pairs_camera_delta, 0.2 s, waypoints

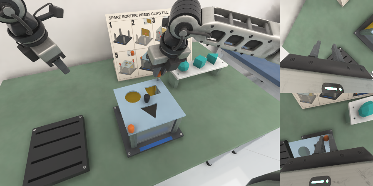R 67 -72 467, -12 39 91, 94 -25 24, 17. L -254 -88 429, -2 38 93, 73 64 -24, 38. Base. Head -14 48. Camera 465, 0 -67 -74

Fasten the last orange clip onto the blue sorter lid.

R: position x=+2 y=+6 z=+5 grip=-17 | L: position x=+0 y=+0 z=+0 | base forward=+0 left=+0 turn_left=+0.0
